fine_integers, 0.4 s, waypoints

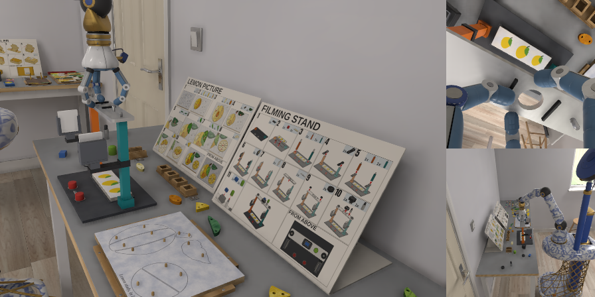R 421 -285 248, -1 -4 -100, 4 -100 4, 38, tips 0 -16 131, 32 6 139, -32 5 139. Base. Camera 167 -1270 476, 51 79 -33, 85 -53 4
42111,-28488,24781,30996,566,-105,3778,0,-1578,13090,3236,599,13914,-3158,501,13935,0,0,0

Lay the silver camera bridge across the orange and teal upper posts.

42083,-28548,24817,32748,585,-140,6497,0,-4334,14626,3872,1970,14647,-3814,1982,14666,9,-8,-1
